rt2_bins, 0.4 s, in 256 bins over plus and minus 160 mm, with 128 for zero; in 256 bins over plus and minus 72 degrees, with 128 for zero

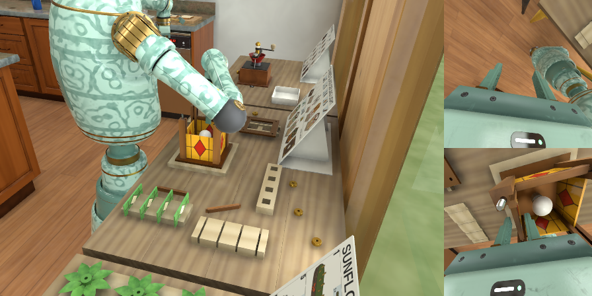R 306 -132 931, -5 4 -100, -64 -77 0, 28. L 305 400 1042, 2 1 -100, -24 -97 -1, 64. Base. Camera -133 -1156 1468, 37 77 -51, 91 -42 3

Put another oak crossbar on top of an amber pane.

0 128 128 148 128 128 128 191 128 128 128 128 128 128 106 128 128 128
